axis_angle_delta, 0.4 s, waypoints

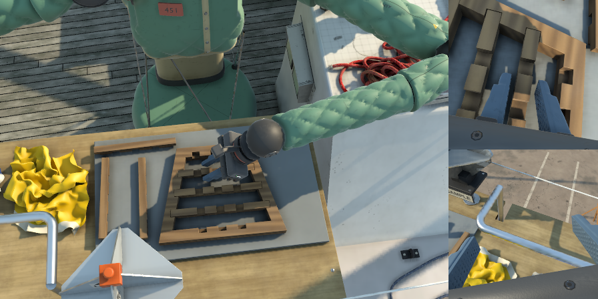R 622 -479 347, 81 19 -56, 42 -86 31, 110. L 583 1 38, -2 -64 -76, -100 3 0, 30. Camera 1072 -35 1212, -42 7 -91, 13 99 1

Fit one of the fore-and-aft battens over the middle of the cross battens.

right position: 0.0 0.0 0.0; rotation: -0.59 -0.81 -0.01 0.1
left position: -0.7 -1.5 3.9
